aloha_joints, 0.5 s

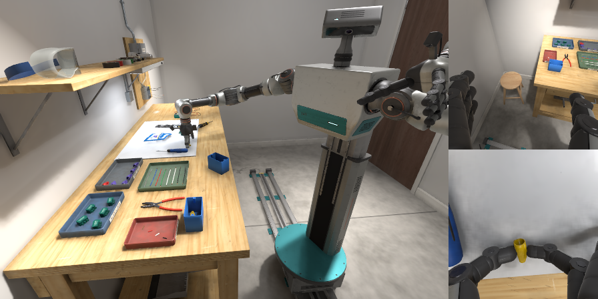R joints 52 59 -48 67 -111 90 -65, 576 -530 0, 0 -2 -100, -40 -92 2, 10, tips 0 -17 129, 23 102 130, 0 11 131, -23 102 130. L joints -12 78 76 142 -84 90 -59, 352 366 414, 86 -12 -50, -19 -98 -9, 126, tips 0 76 145, 23 -74 147, 0 -74 147, -23 -74 147. Torso joints 752. Base. Camera 908 616 543, -40 -80 -44, -89 46 -2
[-0.217, 1.360, 1.325, 2.478, -1.473, 1.576, -1.036, 1.00, 0.000, 0.076, 0.145, 0.023, -0.074, 0.147, 0.000, -0.074, 0.147, -0.023, -0.074, 0.147, 0.900, 1.033, -0.846, 1.173, -1.933, 1.562, -1.141, 0.08, 0.000, -0.017, 0.129, 0.023, 0.102, 0.130, 0.000, 0.011, 0.131, -0.023, 0.102, 0.130, 0.752, 0.000, 0.000, 0.000]

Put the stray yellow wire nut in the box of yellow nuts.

[-0.217, 1.363, 1.324, 2.477, -1.474, 1.574, -1.034, 1.00, 0.000, 0.076, 0.145, 0.023, -0.074, 0.147, 0.000, -0.074, 0.147, -0.023, -0.074, 0.147, 0.900, 1.031, -0.848, 1.170, -1.935, 1.562, -1.141, 0.00, 0.000, -0.014, 0.128, 0.023, 0.094, 0.137, 0.000, 0.006, 0.128, -0.023, 0.092, 0.138, 0.752, 0.000, 0.000, 0.000]
